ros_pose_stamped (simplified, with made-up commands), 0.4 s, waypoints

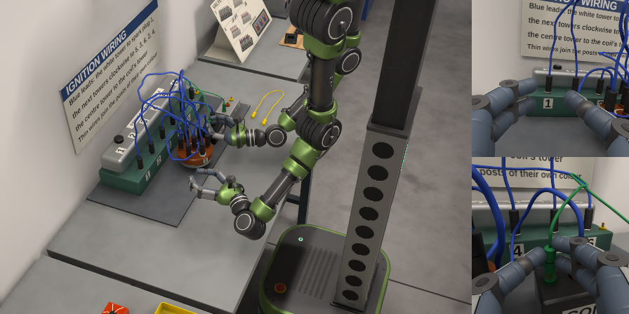R 482 15 91, 97 -24 1, -24 -96 11, 6, tips 0 -13 145, 12 10 146, -12 11 146. L 395 318 136, 98 -10 16, -10 -99 0, 28, tips 0 23 146, 12 -22 147, -12 -22 147. Base. Camera -206 1464 1420, 28 -68 -68, -93 -38 0
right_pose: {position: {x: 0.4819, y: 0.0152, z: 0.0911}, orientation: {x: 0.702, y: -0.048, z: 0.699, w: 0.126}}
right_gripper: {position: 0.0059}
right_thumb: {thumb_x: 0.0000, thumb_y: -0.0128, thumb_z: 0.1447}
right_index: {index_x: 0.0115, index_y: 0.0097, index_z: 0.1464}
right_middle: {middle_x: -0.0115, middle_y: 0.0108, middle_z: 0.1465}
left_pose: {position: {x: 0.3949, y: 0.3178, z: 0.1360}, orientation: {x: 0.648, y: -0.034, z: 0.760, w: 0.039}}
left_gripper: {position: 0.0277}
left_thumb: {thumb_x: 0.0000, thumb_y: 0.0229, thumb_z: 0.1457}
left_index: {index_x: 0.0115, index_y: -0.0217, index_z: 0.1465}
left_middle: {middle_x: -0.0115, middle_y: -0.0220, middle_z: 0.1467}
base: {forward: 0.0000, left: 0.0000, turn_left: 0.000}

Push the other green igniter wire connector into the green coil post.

right_pose: {position: {x: 0.4817, y: 0.0154, z: 0.0857}, orientation: {x: 0.703, y: -0.046, z: 0.698, w: 0.128}}
right_gripper: {position: 0.0000}
right_thumb: {thumb_x: 0.0000, thumb_y: -0.0052, thumb_z: 0.1422}
right_index: {index_x: 0.0115, index_y: 0.0039, index_z: 0.1446}
right_middle: {middle_x: -0.0115, middle_y: 0.0048, middle_z: 0.1446}
left_pose: {position: {x: 0.3946, y: 0.3177, z: 0.1361}, orientation: {x: 0.648, y: -0.035, z: 0.760, w: 0.039}}
left_gripper: {position: 0.0274}
left_index: {index_x: 0.0115, index_y: -0.0211, index_z: 0.1464}
base: {forward: 0.0000, left: 0.0002, turn_left: 0.000}
